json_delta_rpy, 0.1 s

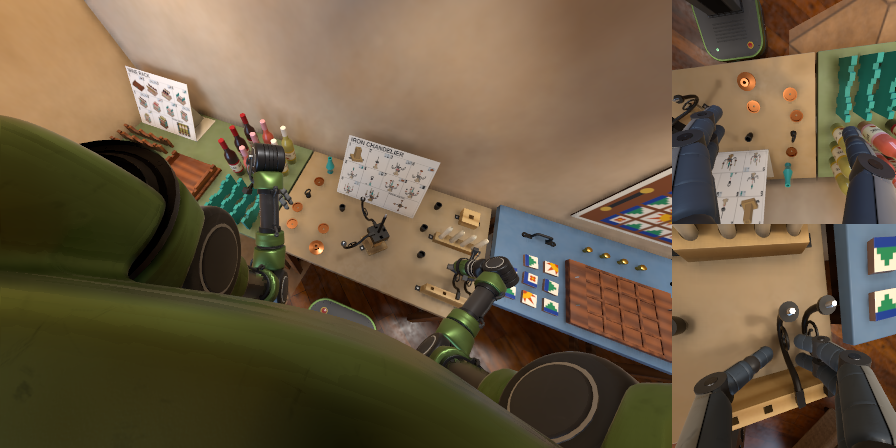R 468 -369 920, 19 -26 -95, -9 -96 25, 23, tips 0 -21 145, 12 19 146, -12 20 147. L 403 401 1143, -1 -4 -100, 21 98 -4, 126, tips 0 75 145, 12 -74 147, -12 -74 147. Base. Camera 89 23 1828, 39 16 -91, 38 -92 0

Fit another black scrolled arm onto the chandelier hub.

{"right": {"position": {"x": 0.2, "y": -0.5, "z": -0.8}}}
